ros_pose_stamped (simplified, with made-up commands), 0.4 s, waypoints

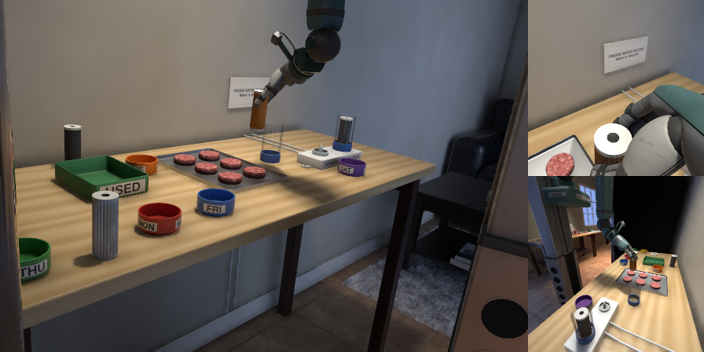R 517 -231 187, 58 21 -79, 34 -94 -1, 31, tips 15 23 124, 21 68 125, 4 70 125. Camera -28 836 361, 41 -86 -30, -88 -46 11
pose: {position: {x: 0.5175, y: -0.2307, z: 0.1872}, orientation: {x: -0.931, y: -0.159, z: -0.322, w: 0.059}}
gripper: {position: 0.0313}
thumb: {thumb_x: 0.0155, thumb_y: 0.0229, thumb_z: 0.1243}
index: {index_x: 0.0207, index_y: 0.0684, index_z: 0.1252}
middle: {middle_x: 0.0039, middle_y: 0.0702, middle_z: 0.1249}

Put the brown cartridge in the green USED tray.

pose: {position: {x: 0.5640, y: -0.1409, z: 0.1756}, orientation: {x: -0.913, y: -0.248, z: -0.311, w: 0.092}}
gripper: {position: 0.0165}
thumb: {thumb_x: 0.0175, thumb_y: 0.0409, thumb_z: 0.1202}
index: {index_x: 0.0202, index_y: 0.0564, index_z: 0.1222}
middle: {middle_x: 0.0044, middle_y: 0.0648, middle_z: 0.1235}
